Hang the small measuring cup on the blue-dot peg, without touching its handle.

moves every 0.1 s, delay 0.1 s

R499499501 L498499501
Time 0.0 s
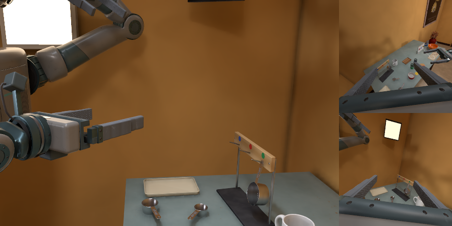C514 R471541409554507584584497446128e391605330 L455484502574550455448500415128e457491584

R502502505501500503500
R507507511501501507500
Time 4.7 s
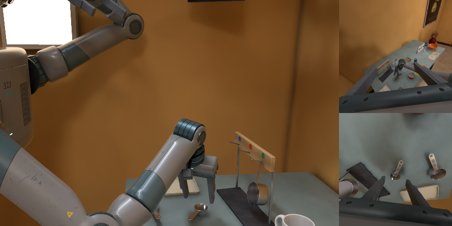C514 R524624477516591539407500537073e460604399 L455484502574550455448500415128e457490584

R503521507
R504525509
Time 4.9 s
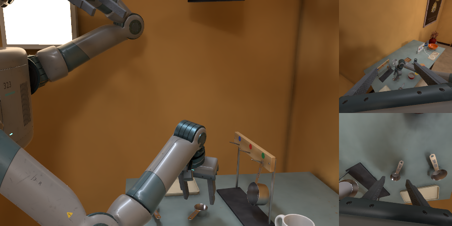C514 R524626477516591539407500537073e460604399 L455484502574550455448500415128e457490584

R504525510
R504523509
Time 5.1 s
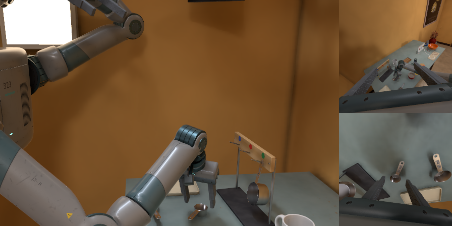C514 R525630479515591539407500537073e459605400 L455484502574550455448500415128e457490584

R502519508
R502515506500501500500
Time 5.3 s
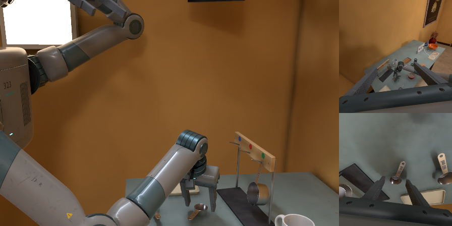C514 R526634480515591539407500537073e458606401 L455484502574550455448500415128e457490584

hold
hold
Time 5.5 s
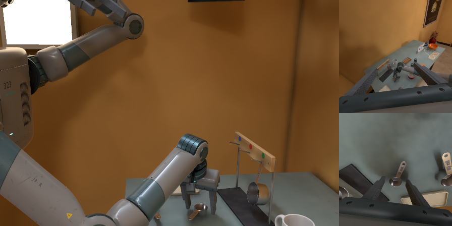C514 R526637481515591539407500537073e457607402 L455484502574550455448500415128e457490584

hold
hold
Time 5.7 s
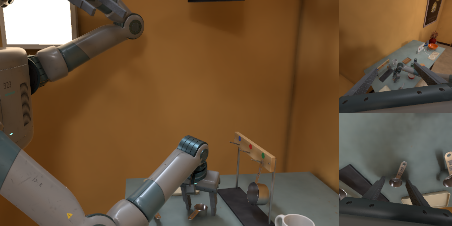C514 R526638482516591539407500538073e457607403 L455484502574550455448500415128e457490584

R499499499501500500460
R499499499501500500460
